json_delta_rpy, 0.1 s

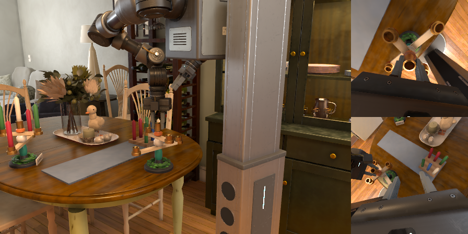R 443 -77 327, 27 58 -76, 91 -42 0, 53. L 308 102 189, 0 0 -100, -76 -65 0, 29. Base. Camera -740 749 525, 79 -56 -23, -58 -82 0

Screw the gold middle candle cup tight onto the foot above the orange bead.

{"left": {"rotation": {"roll": 0.1, "pitch": 0.0, "yaw": -11.3}, "grip": 0.16}}
